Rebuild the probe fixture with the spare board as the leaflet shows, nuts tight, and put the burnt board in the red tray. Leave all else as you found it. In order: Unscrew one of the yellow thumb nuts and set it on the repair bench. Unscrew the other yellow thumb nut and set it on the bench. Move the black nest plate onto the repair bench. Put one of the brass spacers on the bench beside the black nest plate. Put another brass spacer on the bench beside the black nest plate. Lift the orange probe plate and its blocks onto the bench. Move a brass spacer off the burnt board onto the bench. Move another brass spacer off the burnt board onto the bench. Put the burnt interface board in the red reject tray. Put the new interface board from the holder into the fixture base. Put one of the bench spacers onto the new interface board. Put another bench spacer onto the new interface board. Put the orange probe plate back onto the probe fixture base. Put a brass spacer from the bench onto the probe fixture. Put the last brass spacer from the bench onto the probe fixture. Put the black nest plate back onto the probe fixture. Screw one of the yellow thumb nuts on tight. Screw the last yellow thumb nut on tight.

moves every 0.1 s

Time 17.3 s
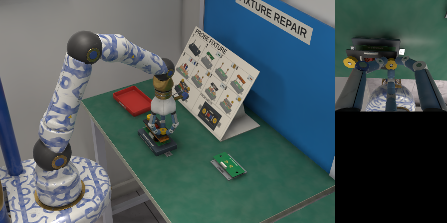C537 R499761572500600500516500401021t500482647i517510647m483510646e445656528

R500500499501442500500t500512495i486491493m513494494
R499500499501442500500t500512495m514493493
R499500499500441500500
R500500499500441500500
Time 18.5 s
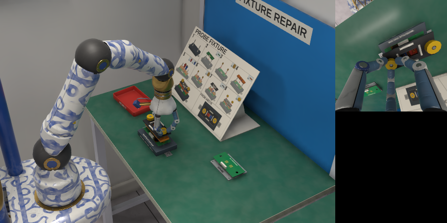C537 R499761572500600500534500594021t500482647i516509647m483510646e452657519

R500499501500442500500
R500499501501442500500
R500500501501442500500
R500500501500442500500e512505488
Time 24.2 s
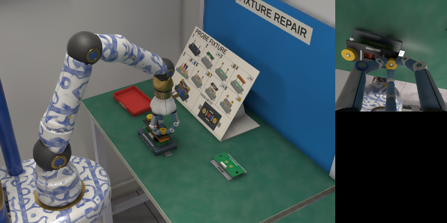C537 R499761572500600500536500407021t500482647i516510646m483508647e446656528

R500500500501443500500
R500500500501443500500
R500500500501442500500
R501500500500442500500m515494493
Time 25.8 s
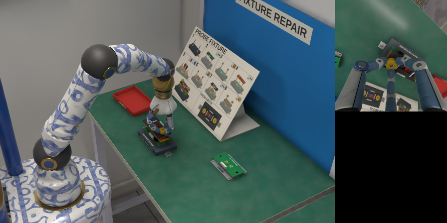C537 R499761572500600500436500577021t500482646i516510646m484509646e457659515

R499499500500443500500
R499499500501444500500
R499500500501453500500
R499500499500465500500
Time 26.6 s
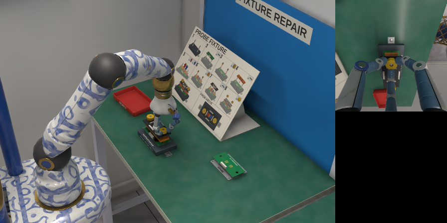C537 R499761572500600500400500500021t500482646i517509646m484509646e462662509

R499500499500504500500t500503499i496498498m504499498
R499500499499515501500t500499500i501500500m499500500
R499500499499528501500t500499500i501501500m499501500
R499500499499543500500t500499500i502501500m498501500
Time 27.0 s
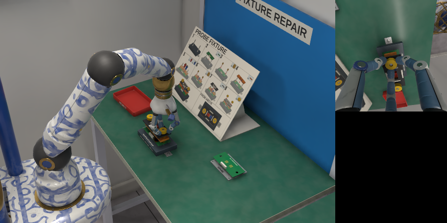C537 R499761572500600500405500530025t500479647i518510647m482510647e461661510

R500500499499554500500t500498500i502502500m498501500
R500500500500557500500t500495499i505503500m495503500
R500499500500557500500t500495499
R500499500499558500500
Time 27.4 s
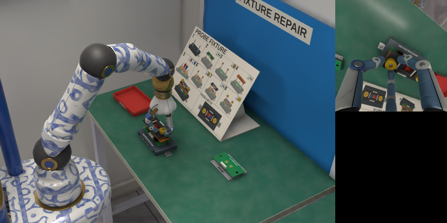C537 R499761572500600500460500592035t500474646i522513647m478513647e456658515

R500500500499558500500e494497508
R501500500500557500500
R500500499500557500500
R500500500499558500500
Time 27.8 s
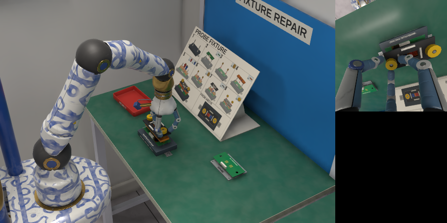C537 R499761572500600500544500590037t500474646i523513647m477513647e453657519

R500499501499558500500
R500499500500557500500
R500500500500557500500
R500500500499557500500
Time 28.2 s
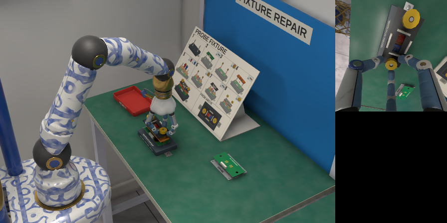C537 R499761572500600500594500535037t500474646i523513647m477513647e450656523

R500500500499558500500
R500499499500557500500
R500499500500557500500
R500500500499558500500
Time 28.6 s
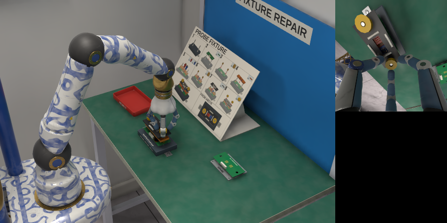C537 R499761572500600500587500450037t500474646i523513647m477513647e447656526

R500500500499557500500
R500500500499557500500
R500500500499557499500e497500503
R500500500500557499500
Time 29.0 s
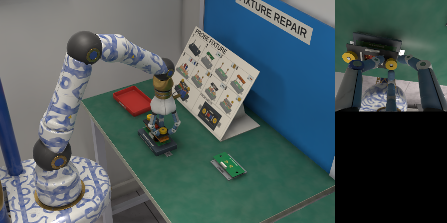C537 R499761572500600500518500402037t500474646i523513647m477513647e445656528

R500500499500556500500
R500500500500547500500
R500500500499535500500
R500499500499519500500
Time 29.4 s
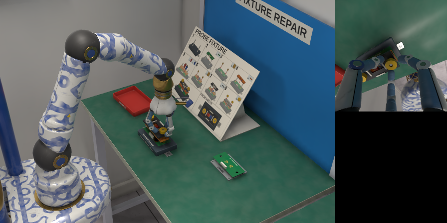C537 R499761572500600500447500415037t500474646i523513647m477513647e444656530

R500499500500506500500
R500500500
hold
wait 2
Rt500504501i496498500m505497500
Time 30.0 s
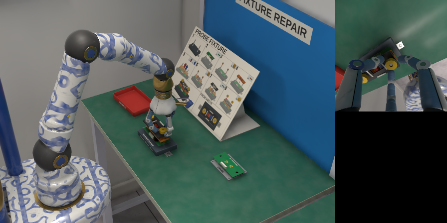C537 R499761572500600500445500416037t500474646i523513647m477513647e444656530

R500500500500499500500
R500501499t500504500i496498500
R500501499500499500500t500506500i495498500m505497500
Rt500506500i496498500m505497500
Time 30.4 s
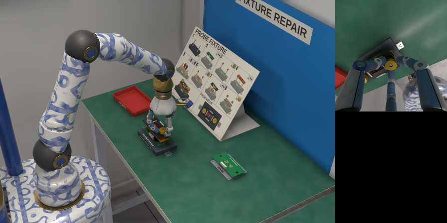C537 R499761572500600500446500416026t500479647i519511647m482511647e444656530

R500500500500497500500t500505500i496497500m502498500
R500500500500486500500t500502499i498499499m503498499
R500500500500472500500t500506497i493496497m508495496
R499500500500458500500t500510495i489493494m514493493
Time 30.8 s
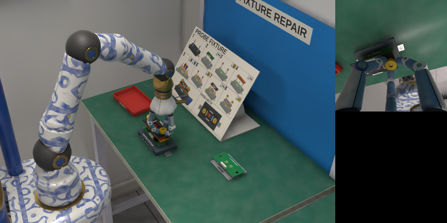C537 R499761572500600500474500403023t500481647i517510647m483509647e444656529

R499500500500449500500t500512494i487491492m516491491
R500500500501445500500
R500499500501443500500
R500499499500443500500i487493493
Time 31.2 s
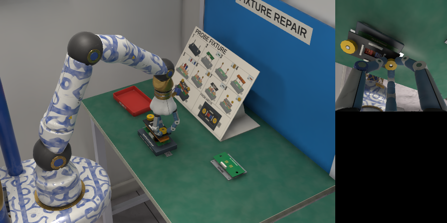C537 R499761572500600500555500416021t500481646i516509646m484509647e446656527

R500499499500443500500
R499499500501444501500
R499499500501443500500
R500499499501443500500
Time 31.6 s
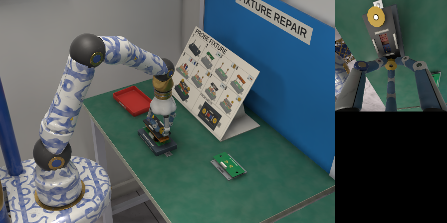C537 R499761572500600500599500486021t500481646i516510646m484509647e448656525

R500499499500443500500e508501491
R500499499500444500500
R500499499501443500500
R500499500501443500500
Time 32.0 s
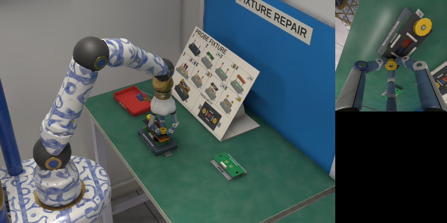C537 R499761572500600500575499566021t500481646i516509646m484509647e451656521

R500499500500443500500
R500499500500444500500
R500499500500444500500
R500499499500444500500
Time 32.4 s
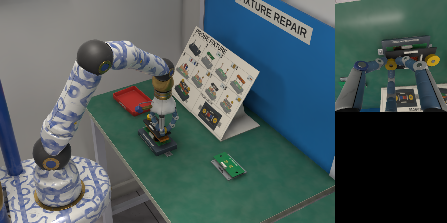C537 R499761572500600500499500600021t500481646i516510646m484509647e454657518

R500499500500443501500
R500499500501443501500
R500499500501443500500e510505487
R499499500501443500500
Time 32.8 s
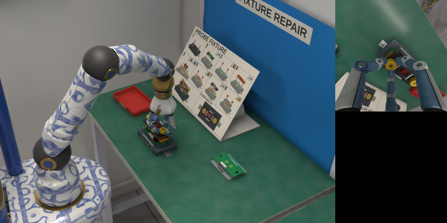C537 R499761572500600500423500564021t500481646i516509646m484509647e458659514

R500499500500445500500
R500499500500454500500
R500499500501465500500
R499499500501481500500
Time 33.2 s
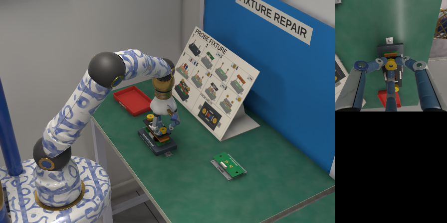C537 R499761572500600500400500507021t500481646i516509646m484509647e462661510

R499499500500494500500
Rt500508497i491496496m511494495
Rt500509496i490495495m512493494
Rt500506498i493497497m508495496
Rt500502499i498499499m503498499
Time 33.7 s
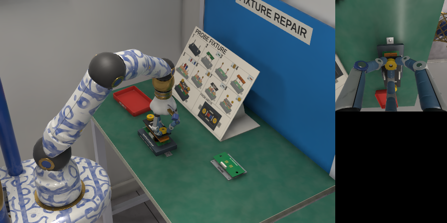C537 R499761572500600500400500505022t500481647i517510646m484509647e462661509

R500499500500503500500t500499500i501500500m499500500
R500499500500514500500i501500500m499501500
R500499500500527500500t500499500i501501500m499501500
R500500500499542500500t500498500i501502500m498501500
